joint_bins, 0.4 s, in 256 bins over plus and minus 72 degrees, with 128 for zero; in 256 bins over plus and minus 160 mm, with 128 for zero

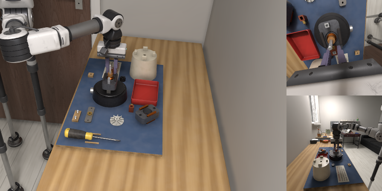R joints 55 100 -85 122 -79 90 -42, 642 49 125, 0 0 -100, -94 -33 1, 19. Torso joints 601. Base. Camera 1122 -900 827, -26 75 -61, 92 38 8

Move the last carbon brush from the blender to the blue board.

128 130 131 127 131 130 128 0 128 128 128 128
